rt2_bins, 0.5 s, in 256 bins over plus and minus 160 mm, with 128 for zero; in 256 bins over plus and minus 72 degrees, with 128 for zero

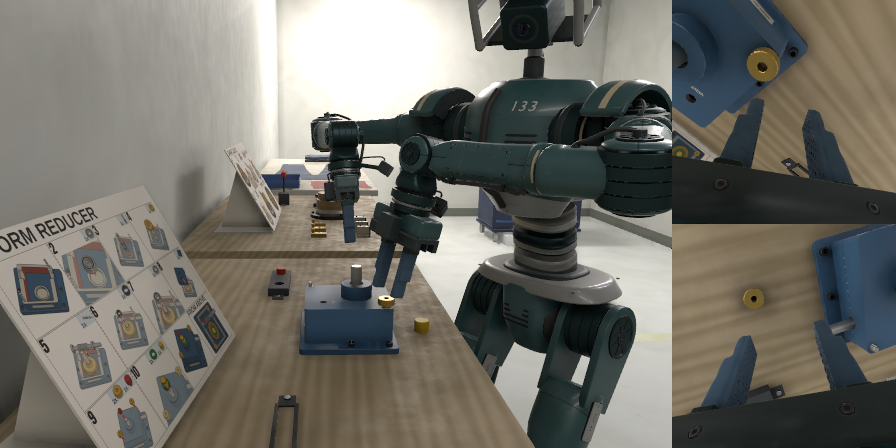R 322 -190 137, 6 24 -97, 51 82 24, 50. L 420 70 120, 20 -12 -97, -4 99 -13, 35. Base. Camera 958 761 392, -52 -83 -20, -85 53 1

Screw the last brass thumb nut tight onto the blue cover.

0 113 131 75 106 134 177 138 138 146 131 103 136 195 175 128 128 128
